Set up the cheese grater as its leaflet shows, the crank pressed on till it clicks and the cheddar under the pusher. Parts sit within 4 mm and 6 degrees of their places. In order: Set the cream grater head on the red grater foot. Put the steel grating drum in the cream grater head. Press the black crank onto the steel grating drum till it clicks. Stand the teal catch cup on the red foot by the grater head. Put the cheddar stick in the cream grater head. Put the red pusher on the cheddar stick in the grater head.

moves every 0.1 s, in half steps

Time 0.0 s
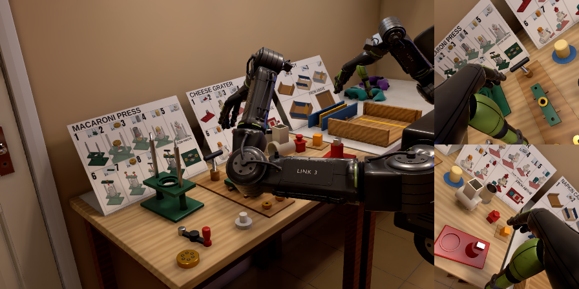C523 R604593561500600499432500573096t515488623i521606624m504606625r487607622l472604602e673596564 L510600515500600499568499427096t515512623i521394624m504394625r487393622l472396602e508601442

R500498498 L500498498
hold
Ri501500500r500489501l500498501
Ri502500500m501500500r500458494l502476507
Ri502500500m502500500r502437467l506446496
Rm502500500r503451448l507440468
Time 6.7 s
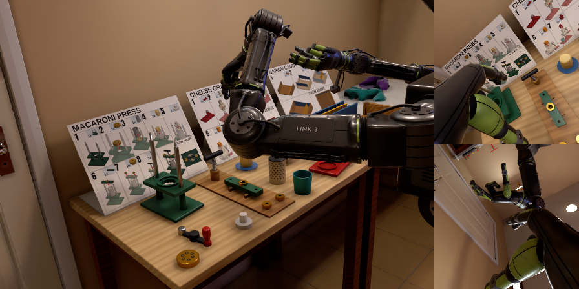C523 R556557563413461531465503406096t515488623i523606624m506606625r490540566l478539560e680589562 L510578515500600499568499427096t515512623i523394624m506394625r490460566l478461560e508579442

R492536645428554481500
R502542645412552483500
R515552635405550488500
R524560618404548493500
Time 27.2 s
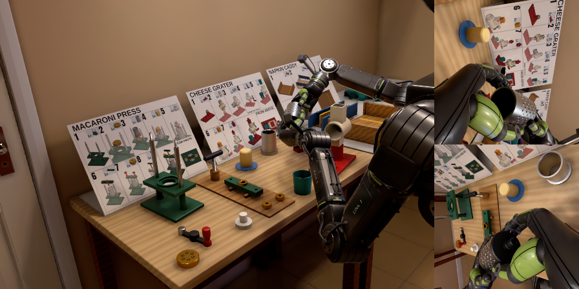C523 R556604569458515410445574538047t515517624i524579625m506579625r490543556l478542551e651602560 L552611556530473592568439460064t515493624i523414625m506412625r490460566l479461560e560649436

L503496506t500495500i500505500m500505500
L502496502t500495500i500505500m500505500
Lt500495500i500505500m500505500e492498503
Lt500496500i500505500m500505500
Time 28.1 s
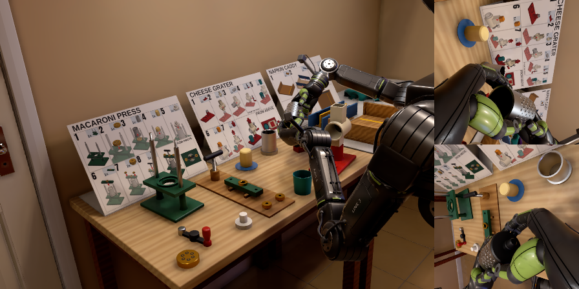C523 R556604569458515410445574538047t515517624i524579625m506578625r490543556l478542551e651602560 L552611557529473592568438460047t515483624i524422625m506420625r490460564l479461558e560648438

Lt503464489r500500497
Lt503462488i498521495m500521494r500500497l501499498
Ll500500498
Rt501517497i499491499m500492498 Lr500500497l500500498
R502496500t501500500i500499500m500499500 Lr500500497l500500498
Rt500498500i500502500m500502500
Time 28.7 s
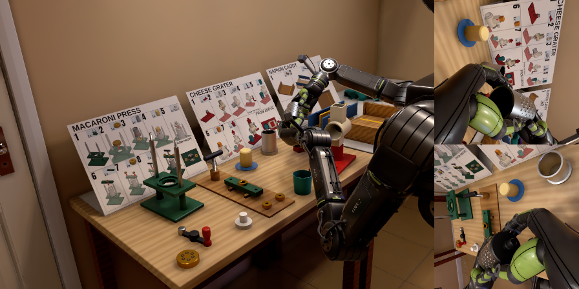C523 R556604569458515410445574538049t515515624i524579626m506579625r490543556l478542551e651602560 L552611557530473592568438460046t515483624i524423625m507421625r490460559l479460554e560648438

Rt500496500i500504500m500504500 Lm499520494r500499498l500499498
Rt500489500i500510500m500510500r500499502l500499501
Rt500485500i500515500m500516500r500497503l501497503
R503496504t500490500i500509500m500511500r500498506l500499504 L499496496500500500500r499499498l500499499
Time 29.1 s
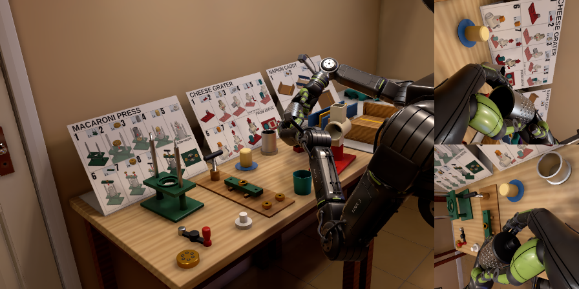C523 R556604569458515410444574538071t515505625i524590626m506590626r490541558l478541552e651602560 L552611557529473592568438460046t515483624i524423625m506421625r491459558l479459552e560648438

R511494517i500502500m500503500r500499504l500499503
R517492532m500498500l501499505 L500496498
R523490541t500501500r500500502 Lr500498499
R515488534t500501500r500500502l501500504 L505498495500502502500
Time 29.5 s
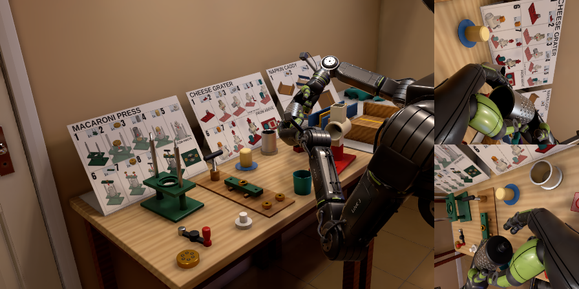C523 R559603576458515410444574538077t515501625i524593626m506593625r490540562l479539558e650599561 L552611557529473592568438460046t515483624i524423625m506421625r490458556l478458551e560648438

R504486516498500502500m500499500r500500502l500500502 L514502488499506508500
R496488501r500500502 L529510479498512516500
Rr500500502 L544518471497516523500
L554524467496520527500
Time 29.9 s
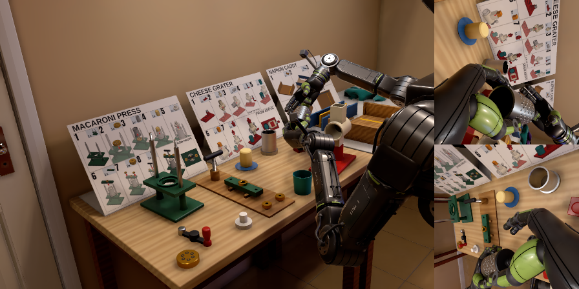C523 R560601578458514410444573538076t515501625i524593626m506592625r490540565l479539560e649598561 L557613554537478590571444457046t515483624i524423625m506421625r490457556l478458551e557649433

Rr500500501 L556528469496522529500e462496463
L552536472496522529500e459492468
R500498498 L545544477496522529500
L540540484498520527500
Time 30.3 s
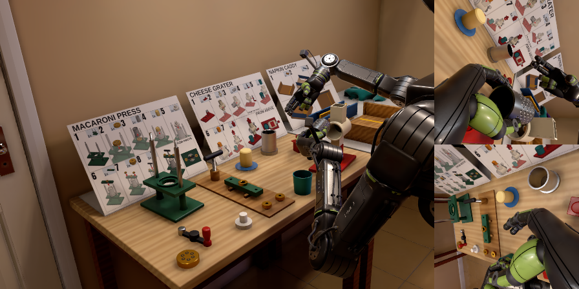C523 R560601578458514410444574538076t515501625i524593626m506592625r490540566l479539560e649598561 L571623547556493582574459446046t515483624i524423625m506421625r490457556l478458551e549648426

L531530493499516520500t505462487
L525516506500510512500
L521504517
L517498516500500500500
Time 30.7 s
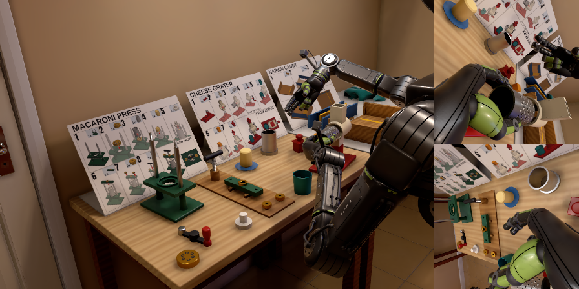C523 R560601578458514410444574538076t515501625i524593626m506592625r490540566l479539560e649598561 L577628549563499578573466440046t516483624i524423625m506421625r490457556l478458551e548647427

L509498507
hold
R499496496
hold
hold
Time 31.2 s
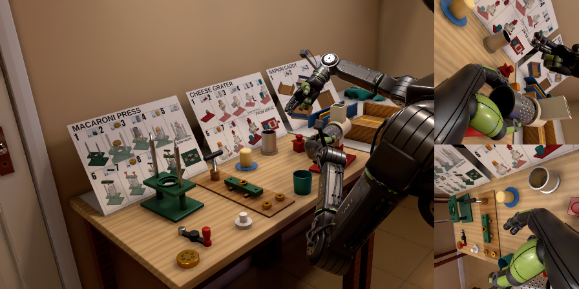C523 R560601578458514410444574538076t515501625i524593626m506592625r490540566l479539560e649597561 L578628550563499578573466441046t516483624i524423625m506421625r490457556l478458551e549647428

hold
L500498502
L501498506502500498500
L503500508504500497500
L505498507
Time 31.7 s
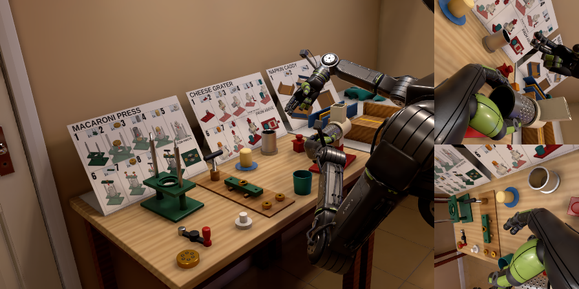C523 R560601578458514410444574538076t515501625i524593626m506592625r490540566l479539560e649597561 L578629551563498578573466440046t516483624i524423625m506421625r490457556l478458551e550648429

L507498507
L507496507
L507496507
L507496505
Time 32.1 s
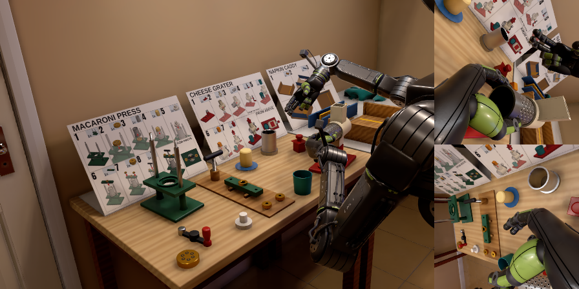C523 R560601578458514410444574538076t515501625i524593626m506592625r490540566l479539560e649597561 L580628553563498578573466440046t516483624i524423625m506421625r490457556l478458551e552648431

L507498505
L507498507
L507496507
L507496505e500496510
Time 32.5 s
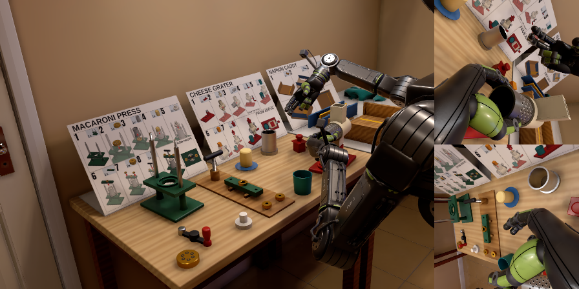C523 R560601578458514410444574538076t515501625i524593626m506592625r490540566l479539560e649597561 L581629555563498578573466440046t516483624i524423625m506421625r490457556l478458551e554648433

L507498505
L507498507
L507496507
L507496505
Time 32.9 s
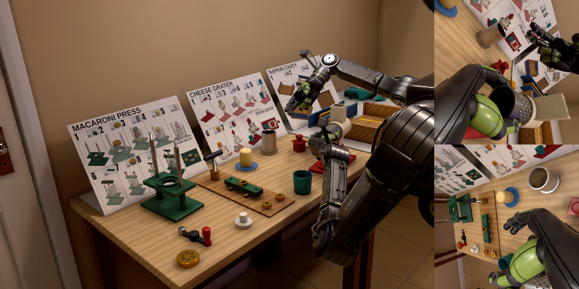C523 R560601578458514410444574538076t515501625i524593626m506592625r490540566l479539560e649597561 L583629557563498578573466440046t516483624i524423625m506421625r490457556l478458551e554647435

L507496505
L507496507
L507496507
L507496505
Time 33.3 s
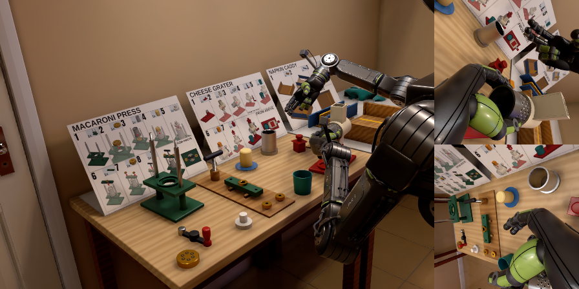C523 R560601578458514410444574538076t515501625i524593626m506592625r490540566l479539560e649597561 L584629559563498578573466440046t516483624i524423625m506421625r490457556l478458551e556647437

L507496505
hold
Lt503462488
hold
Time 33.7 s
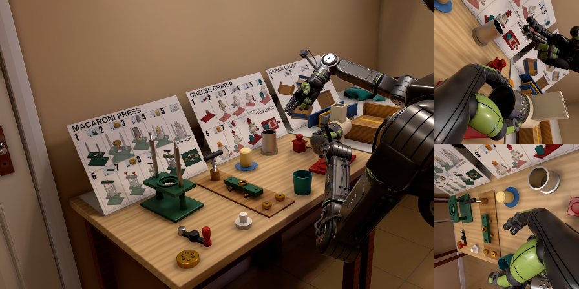C523 R560601578458514410444574538076t515501625i524593626m506592625r490540566l479539560e649597561 L585628560563498578573466440046t516483624i524423625m506421625r490457556l478458551e557647438

hold
L500498498t501480496i498511498m500510498
L502498500t501500500i500500501m500501500
Lt500502500i500498500m500498500
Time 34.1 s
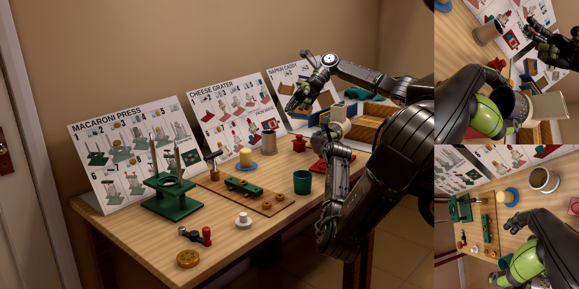C523 R560601578458514410444574538076t515501625i524593626m506592625r490540566l479539560e649597561 L585629560563498578573466440047t515484624i524423625m506421625r490457556l478458551e557647438

L502496500t501503500i500496500m500496500
L502498500t500511499i500490499m500490500r500501502l500501502
L502498500t500521499i500481500m500477499r500504503l500501504
L502498502t499516500i500485500m500484500r500501505l500501503
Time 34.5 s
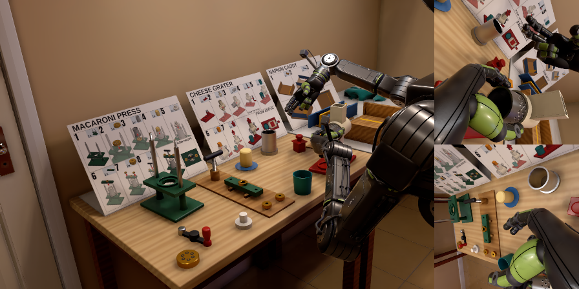C523 R560601578458514410444573538076t515501625i524593626m506592625r490540566l479539560e649597561 L586628561563497578573466440072t516496624i524410626m506408625r490458558l478459553e558647439

L505498503m500495500r500501503l501502503
L507498505t500501500r500499505l501502503
L509496507r500499504l501501503
L509496507t500499500r500499503
